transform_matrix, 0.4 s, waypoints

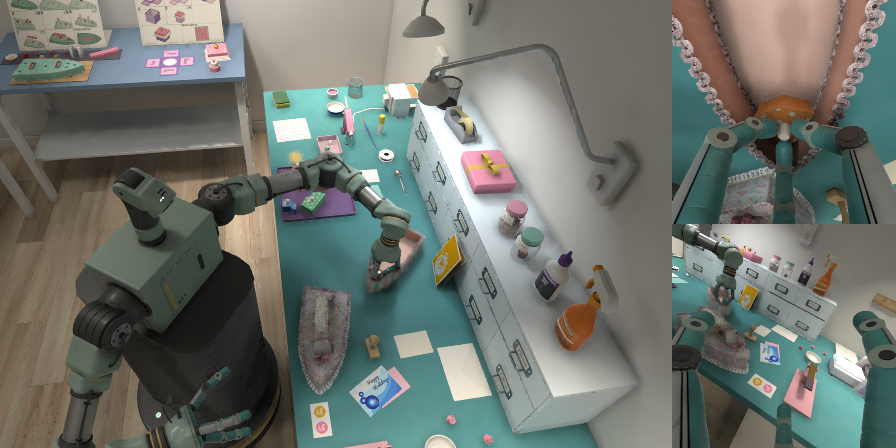R 400 -216 275, 57 82 -7, 81 -58 -12, 142, tips 0 -82 147, 71 41 147, -71 41 147. L 498 409 54, -6 -11 -99, 94 34 -9, 16, tips 0 17 145, 13 -8 145, -13 -8 145. Base. Camera 717 -453 1304, -27 59 -76, 90 44 3
right matrix: 0.138 0.808 0.573 0.400 -0.011 -0.577 0.817 -0.216 0.990 -0.119 -0.071 0.275; gripper: 0.142; thumb: 0.000 -0.082 0.147; index: 0.071 0.041 0.147; middle: -0.071 0.041 0.147
left matrix: -0.346 0.937 -0.056 0.498 0.934 0.338 -0.115 0.409 -0.088 -0.092 -0.992 0.054; gripper: 0.016; thumb: 0.000 0.017 0.145; index: 0.013 -0.008 0.145; middle: -0.013 -0.008 0.145
base: 0.000 0.000 0.000

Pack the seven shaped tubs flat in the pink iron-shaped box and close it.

right matrix: 0.137 0.808 0.573 0.400 -0.011 -0.577 0.817 -0.216 0.990 -0.119 -0.070 0.275
left matrix: -0.346 0.937 -0.055 0.498 0.935 0.339 -0.107 0.408 -0.081 -0.089 -0.993 0.067; gripper: 0.018; index: 0.013 -0.008 0.146; middle: -0.015 -0.008 0.145
